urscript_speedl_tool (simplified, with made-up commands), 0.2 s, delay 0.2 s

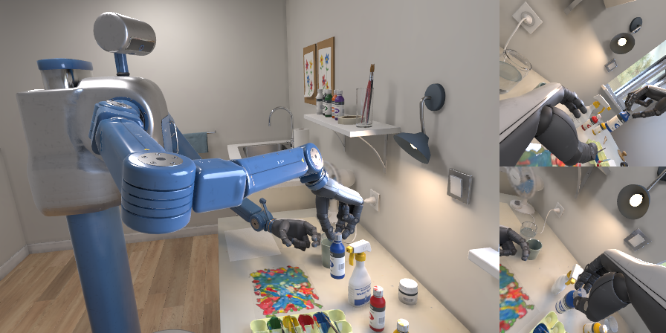R 229 461 899, 1 100 -3, 90 0 44, 15, tips 21 48 176, 34 82 177, 8 85 177, -14 61 79, -31 59 72. L 153 601 1122, 7 3 -100, -100 0 -7, 74, tips 21 -19 177, 34 -114 178, 8 -114 178, -14 -57 94, -30 -56 85. Camera 754, -2 26 97, 100 7 0

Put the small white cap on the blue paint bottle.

right: speedl(in_tool([0.194, 0.074, 0.100, -0.02, -0.02, -1.34]), a=5)
right: rq_move(254)
right: set_thumb([0.000, 0.000, 0.000])
right: set_index([0.000, 0.000, 0.000])
right: set_middle([0.000, 0.000, 0.000])
right: set_ring([0.000, 0.000, 0.000])
right: set_little([0.000, 0.000, 0.000])
left: speedl(in_tool([0.000, 0.000, 0.001, 0.00, 0.00, 0.00]), a=5)
left: rq_move(118)
left: set_thumb([0.000, 0.000, 0.000])
left: set_index([0.000, 0.000, 0.000])
left: set_middle([0.000, 0.000, 0.000])
left: set_ring([0.000, 0.000, 0.000])
left: set_little([0.000, 0.000, 0.000])
